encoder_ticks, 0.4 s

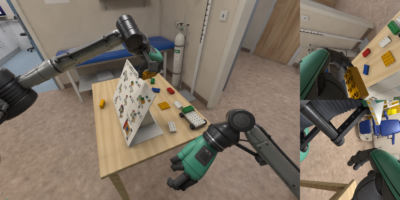R joints 41 25 -43 113 89 -99 -103, 331 19 143, 14 45 -88, -96 30 -1, 76, tips 15 1 124, 24 92 125, 6 92 125, -10 40 66, -21 39 60. L joints 91 53 -69 106 56 -75 5, 596 212 312, 29 41 -87, -80 59 1, 58, tips 15 -8 124, 24 -80 125, 7 -80 125, -10 -42 56, -22 -42 51. Torso joints 235. Base. Head 20 32. Camera 144 31 558, 72 29 -63, 34 -94 -5
2516,2328,1555,3335,3055,924,877,76,15,1,124,24,92,125,6,92,125,-10,40,66,-21,39,60,3087,2646,1259,3249,2688,1189,2105,58,15,-8,124,24,-80,125,7,-80,125,-10,-42,56,-22,-42,51,235,0,0,2048,2276,2407

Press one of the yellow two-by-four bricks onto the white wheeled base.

2516,2328,1555,3334,3056,924,876,76,15,1,124,24,92,125,6,92,125,-10,40,66,-21,40,59,3093,2473,1212,3140,2629,1206,2138,43,17,-38,120,22,-65,123,6,-64,121,-10,-43,56,-22,-42,51,235,0,0,2048,2274,2408
